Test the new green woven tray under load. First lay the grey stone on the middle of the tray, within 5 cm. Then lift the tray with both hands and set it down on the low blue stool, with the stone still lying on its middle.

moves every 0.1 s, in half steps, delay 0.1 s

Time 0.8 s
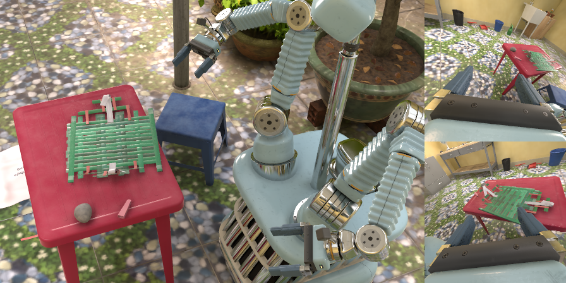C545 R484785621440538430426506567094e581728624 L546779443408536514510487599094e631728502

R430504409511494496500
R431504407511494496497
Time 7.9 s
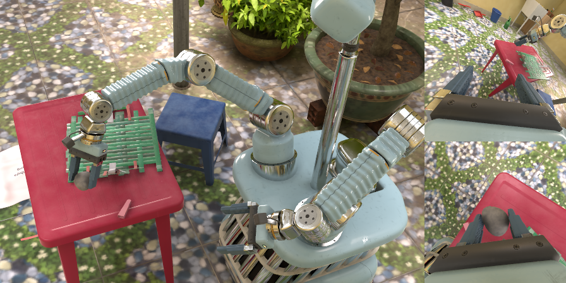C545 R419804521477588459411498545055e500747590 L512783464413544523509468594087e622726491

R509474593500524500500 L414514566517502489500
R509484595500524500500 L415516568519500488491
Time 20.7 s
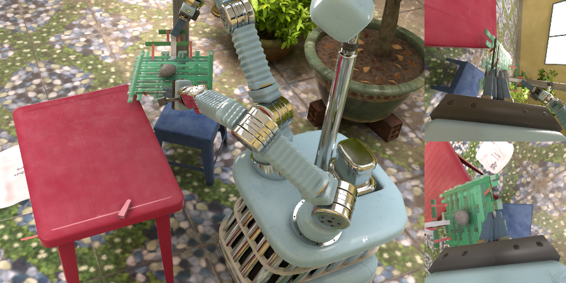C545 R478803710453584474503530595004e530746650 L475805626450548572501417556005e538749518

R568518581503508501500 L546516583502510499500e485534555
R567536577503508501500 L542536578503510501500e475548551
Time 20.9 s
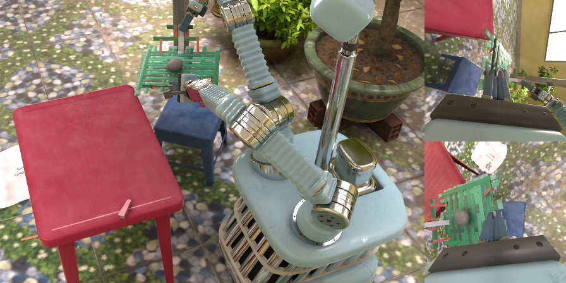C545 R485803718452585477505529596004e531750655 L479805636452548574503417555005e537752523

R555562562502508499500 L532562565503510501500e457570538
R544580545504508499500 L523580549504508500500e440594523
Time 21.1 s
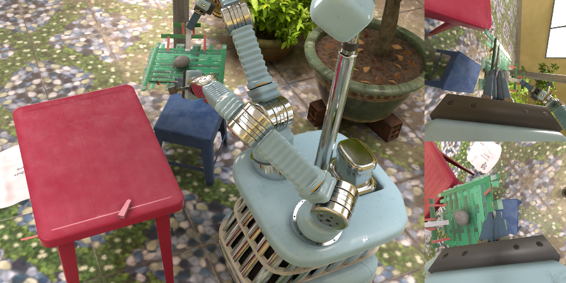C545 R491808726452585478508529595004e532756660 L483810644455547576505417555005e533758528

R531594529504508500500 L512594530504508500500e432614507
R524600516504508500500 L507600519e435626500
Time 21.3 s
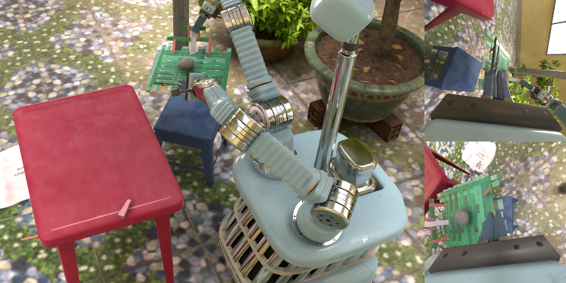C545 R495818730452585480510528595004e531759663 L485820648457547577506416554005e526769529

R515604505 L501604508502506499500e443632492
R511604500502504499500 L496606501502506499500
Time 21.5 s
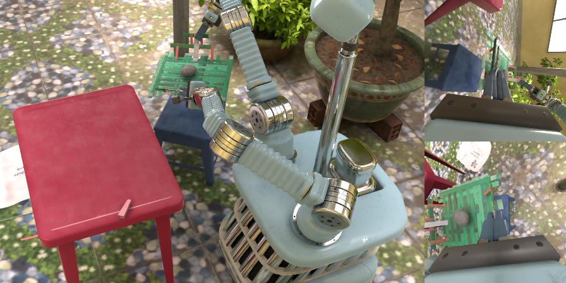C545 R497829732451585482513527595004e531761664 L486831650458546578507416554004e520782528

R507602497502504499500 L495606498
R506604498502504499500 L497608497503504501500
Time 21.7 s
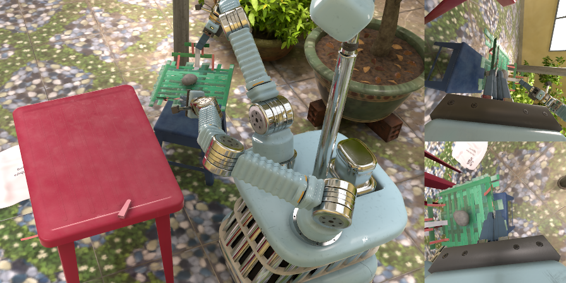C545 R498840732451585483514527595004e530764666 L485842651460546579508416553004e517793528

R504606499502504499500 L497608499
R504602499 L499602498
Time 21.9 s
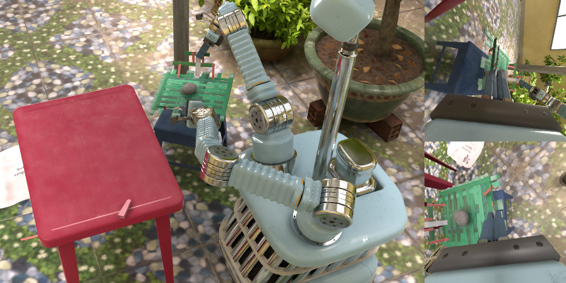C545 R498852731451586484515526595004e528769668 L485854650461546580509415553004e516804528

R504590500 L502592499500502500500
R502576499 L501578497
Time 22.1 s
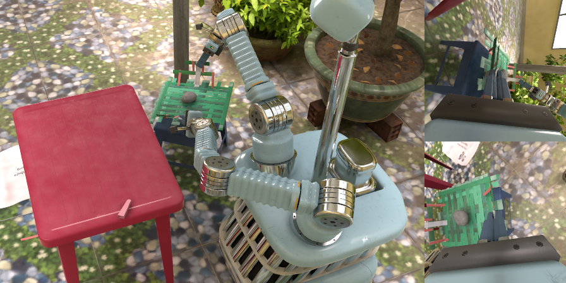C545 R498863731451586485516526595004e528774671 L485865651461546580509415552004e516814528

R500556500 L501558497
R502538499 L503540497
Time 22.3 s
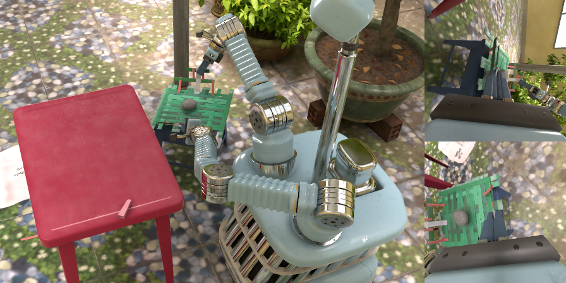C545 R498871731451586485516526595004e527778672 L485873651462546580509415553004e517820528

R502522499 L501524497
R500512500 L502514499e504512505
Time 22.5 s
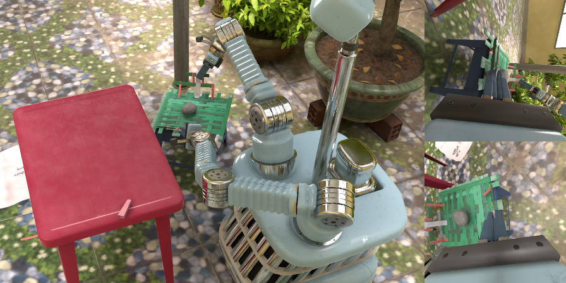C545 R498875731451586485516526595004e527780673 L485877650461546580509415553004e517823528

R500506500 Le501502504
L502500499
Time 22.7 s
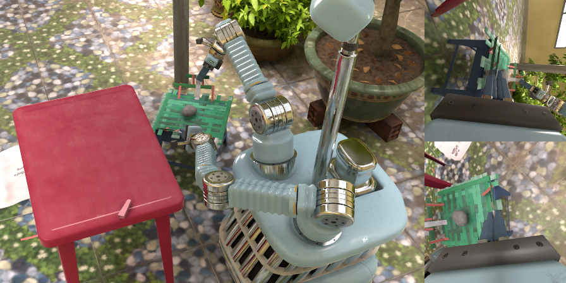C545 R498876731451586485516526595004e527781673 L484878650461545580510415552004e518823528

hold
hold
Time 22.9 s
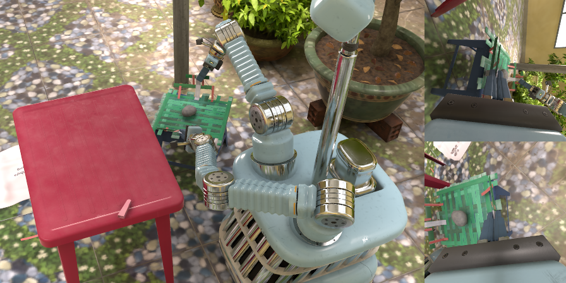C545 R498876732451586486516525595004e527781673 L484878650461545580510415552004e517824528

hold
R502496499
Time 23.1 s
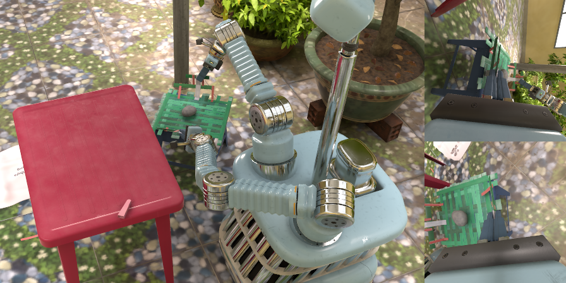C545 R498876732451586485516525595004e527781673 L484878650461545580510415552004e517824528

hold
hold
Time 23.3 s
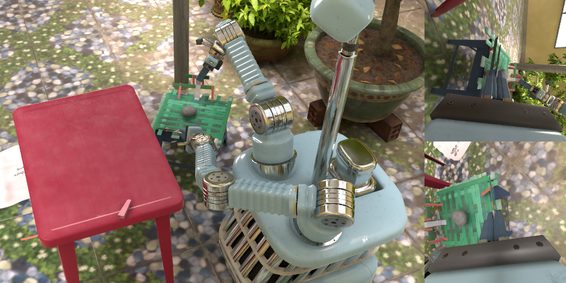C545 R498876732451586485516526595004e527781673 L484878650461545580510415552004e517824528

hold
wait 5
R502496499500500500536 L502498499499500498536
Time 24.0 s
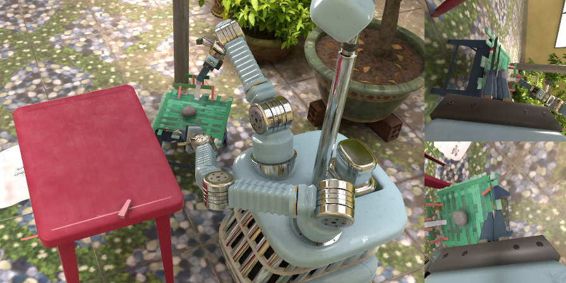C545 R498876732451586485516526595004e527781673 L484878650461545580510415552004e517824528

hold
hold
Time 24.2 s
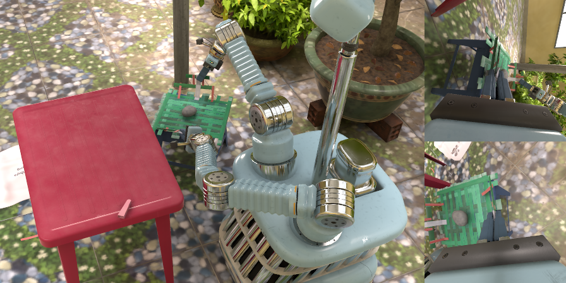C545 R499876732451586485516526595019e527781673 L485878650462546580509415552022e517823528

L500496500
hold
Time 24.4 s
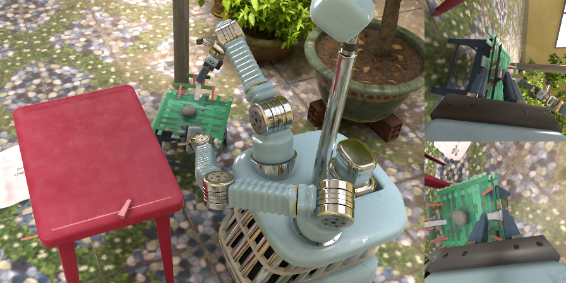C545 R499876732451586485516526595040e527781673 L485878650462546580509415553040e517823529

hold
R502492499 L503494497
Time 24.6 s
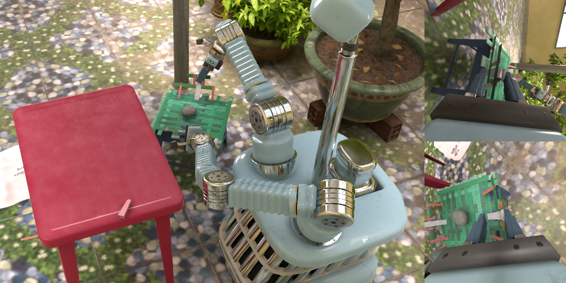C545 R499876732451586485516526595040e527781673 L485878650462546580509415553040e517823529

R506480500 L506484487
R512464502 L511470474
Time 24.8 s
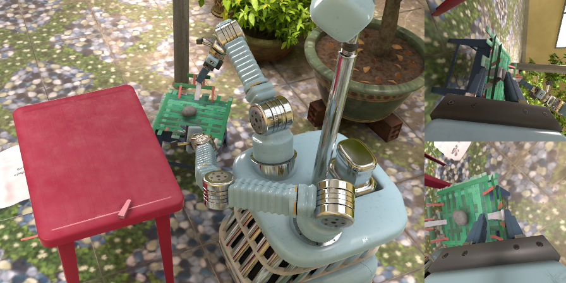C545 R499875732451586485516526595040e528780673 L485877649462546580509415553040e517822527

R522442506 L517454461
R529426508 L524442452
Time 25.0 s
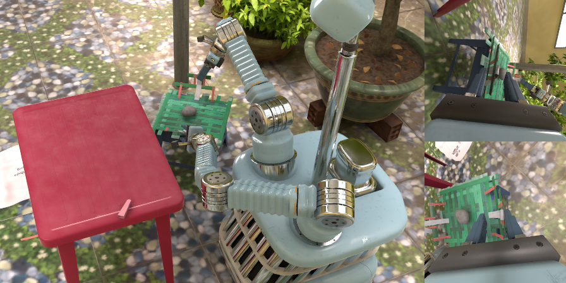C545 R501870732451586485516526595040e529777672 L487873646462546580509415553040e515820523

R531416507 L526434447
R531418507 L526436447
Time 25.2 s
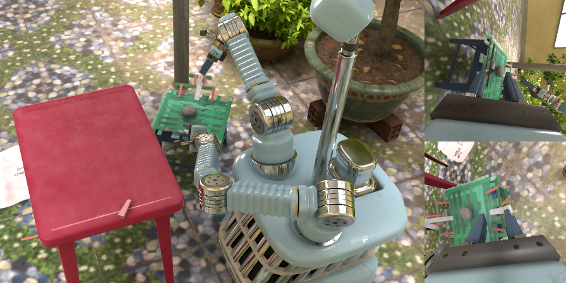C545 R504861733451586485516525595040e530773671 L489867640462546580509415552040e514815517

R526434505 L522448457
R519454503 L514464471
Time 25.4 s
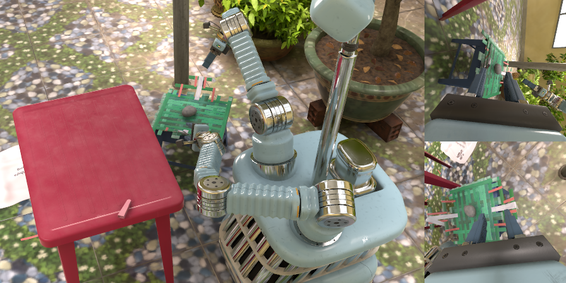C545 R507854734451586485516525595040e532769670 L492861635462546580509415553040e513811511

R508476503 L508480486
R503490501
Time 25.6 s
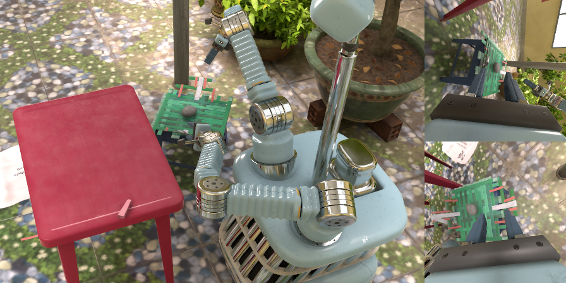C545 R508852734451586485516525595040e533768670 L493859634462546580509415553040e513810510

L502496499
hold
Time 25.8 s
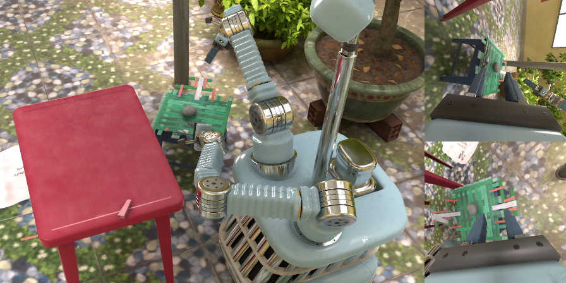C545 R508852734451586485516526595040e533768670 L493859634462546580509415553040e513810510

hold
hold
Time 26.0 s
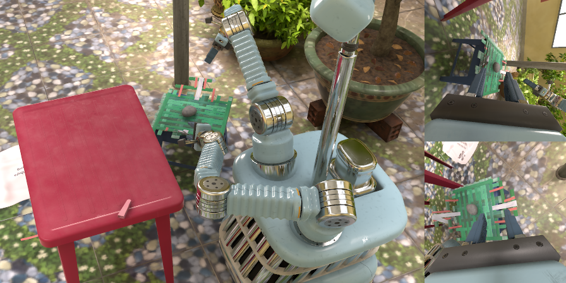C545 R508852734451586485516526595040e533768670 L493859634462546580509415553040e513810509

hold
hold
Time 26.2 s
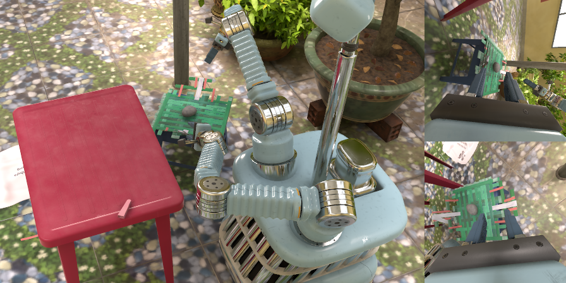C545 R508852734451586485516526595040e533768670 L493859634462546580509415553040e513810509

hold
R502496499
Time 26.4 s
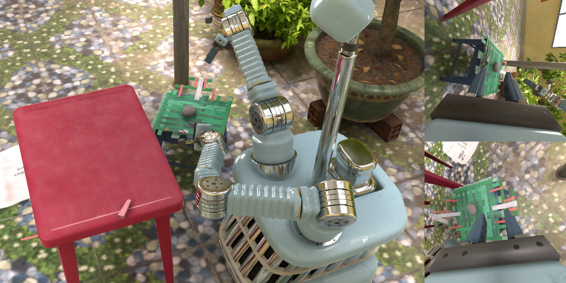C545 R508852734451586485516526595040e533768670 L493859634462546580509415553040e513810509

hold
hold
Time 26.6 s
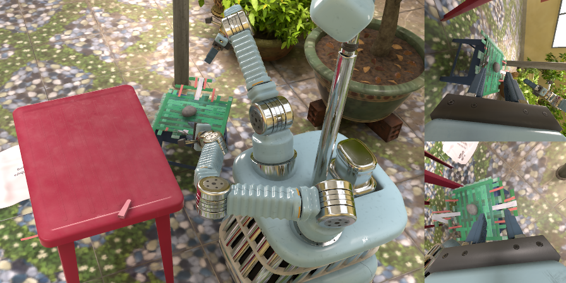C545 R508852734451586485516526595040e533768670 L493859634462546580509415553040e513810510

hold
hold
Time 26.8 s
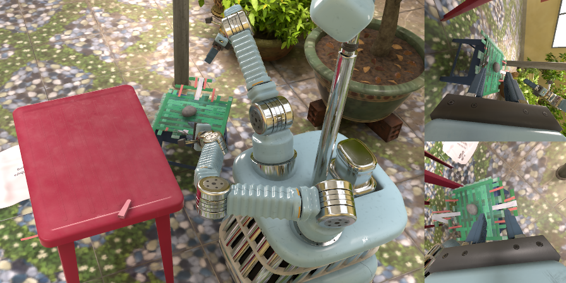C545 R508852734451586485516526595040e533768670 L493859634462546580509415553040e513810510

hold
hold
